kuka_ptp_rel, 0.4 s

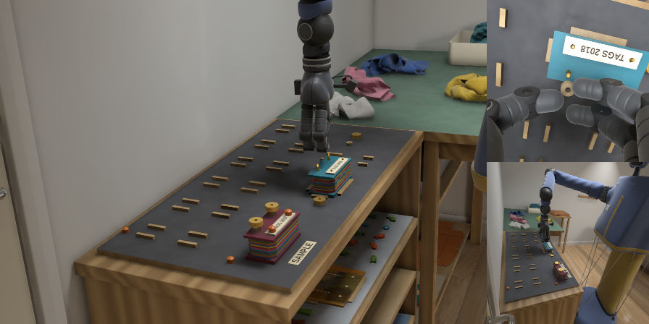R joints 101 33 -113 122 -71 -1 66, 610 -118 89, -1 0 -100, -35 94 0, 5, tips 0 -16 159, 15 14 161, -15 9 159. Torso joints 704. Base. Camera -188 1099 617, 60 -72 -36, -78 -62 -6

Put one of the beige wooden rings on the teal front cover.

PTP_REL {A1 -0.03, A2 0.50, A3 0.03, A4 1.19, A5 -0.14, A6 -0.41, A7 0.65}
GRIP(0.0)
